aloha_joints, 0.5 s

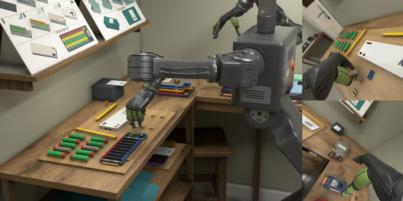R joints -39 76 91 136 99 -103 33, 267 -381 267, 0 0 -100, 100 0 0, 96, tips 15 -12 123, 21 106 124, 4 106 125, -13 107 122, -28 104 102. L joints 95 30 -110 111 66 -102 145, 450 179 35, 0 1 -100, -46 -89 -1, 4, tips 15 -34 124, 16 -60 125, 7 -44 64, -10 -41 57, -21 -40 52. Torso joints 344. Base. Camera -307 1585 721, 41 -84 -35, -90 -43 -3
[1.664, 0.531, -1.926, 1.945, 1.151, -1.788, 2.522, 0.04, 0.015, -0.034, 0.124, 0.016, -0.060, 0.125, 0.007, -0.044, 0.064, -0.010, -0.041, 0.057, -0.021, -0.040, 0.052, -0.678, 1.325, 1.594, 2.371, 1.720, -1.797, 0.571, 1.00, 0.015, -0.012, 0.123, 0.021, 0.106, 0.124, 0.004, 0.106, 0.125, -0.013, 0.107, 0.122, -0.028, 0.104, 0.102, 0.344, 0.000, 0.000, 0.000]

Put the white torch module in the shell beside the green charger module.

[1.659, 0.527, -1.927, 1.937, 1.147, -1.783, 2.518, 0.00, 0.015, -0.042, 0.121, 0.016, -0.051, 0.123, 0.007, -0.045, 0.063, -0.010, -0.042, 0.057, -0.021, -0.041, 0.052, -0.678, 1.324, 1.593, 2.371, 1.720, -1.796, 0.570, 1.00, 0.015, -0.012, 0.123, 0.021, 0.106, 0.124, 0.004, 0.106, 0.125, -0.013, 0.107, 0.122, -0.028, 0.104, 0.102, 0.344, 0.000, 0.000, 0.000]
